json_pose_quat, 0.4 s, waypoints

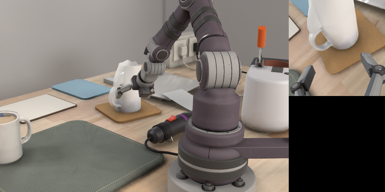R 352 152 987, 73 27 -62, 27 -96 -9, 72. Camera -676 157 1340, 94 -3 -33, -3 -100 0
{"arm": {"position": [0.352, 0.152, 0.987], "rotation": [0.100, -0.895, -0.105, -0.422], "gripper": 0.072}}

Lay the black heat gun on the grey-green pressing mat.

{"arm": {"position": [0.312, 0.115, 0.992], "rotation": [-0.002, -0.921, 0.125, -0.370]}}
